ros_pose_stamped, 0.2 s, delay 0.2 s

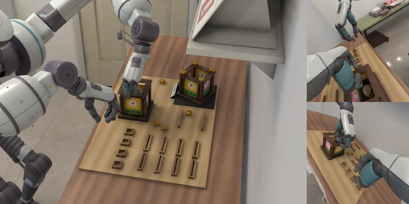R 654 15 169, -1 1 -100, 71 70 1, 11, tips 21 42 153, 33 74 154, 9 74 154. L 644 216 130, -7 0 -100, -33 95 3, 7, tips 24 -39 133, 26 -76 135, 9 -56 79. Base. Camera 1351 -858 1114, -39 68 -62, 87 49 0
right_pose: {position: {x: 0.6536, y: 0.0148, z: 0.1687}, orientation: {x: -0.385, y: -0.923, z: -0.006, w: 0.005}}
right_gripper: {position: 0.0114}
right_thumb: {thumb_x: 0.0210, thumb_y: 0.0421, thumb_z: 0.1527}
right_index: {index_x: 0.0335, index_y: 0.0738, index_z: 0.1544}
right_middle: {middle_x: 0.0087, middle_y: 0.0741, middle_z: 0.1541}
left_pose: {position: {x: 0.6441, y: 0.2162, z: 0.1300}, orientation: {x: 0.165, y: -0.986, z: -0.008, w: 0.032}}
left_gripper: {position: 0.0067}
left_thumb: {thumb_x: 0.0238, thumb_y: -0.0385, thumb_z: 0.1334}
left_index: {index_x: 0.0264, index_y: -0.0757, index_z: 0.1354}
left_middle: {middle_x: 0.0089, middle_y: -0.0557, middle_z: 0.0790}
base: {forward: 0.0000, left: 0.0000, turn_left: 0.000}

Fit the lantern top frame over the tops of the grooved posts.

right_pose: {position: {x: 0.6539, y: 0.0148, z: 0.1686}, orientation: {x: -0.385, y: -0.923, z: -0.006, w: 0.005}}
right_gripper: {position: 0.0110}
right_thumb: {thumb_x: 0.0211, thumb_y: 0.0415, thumb_z: 0.1528}
right_index: {index_x: 0.0335, index_y: 0.0734, index_z: 0.1544}
right_middle: {middle_x: 0.0087, middle_y: 0.0733, middle_z: 0.1541}
left_pose: {position: {x: 0.6444, y: 0.2159, z: 0.1152}, orientation: {x: 0.165, y: -0.986, z: -0.008, w: 0.032}}
left_gripper: {position: 0.0000}
left_thumb: {thumb_x: 0.0247, thumb_y: -0.0426, thumb_z: 0.1323}
left_index: {index_x: 0.0271, index_y: -0.0710, index_z: 0.1336}
left_middle: {middle_x: 0.0089, middle_y: -0.0548, middle_z: 0.0795}
base: {forward: -0.0001, left: 0.0000, turn_left: 0.000}
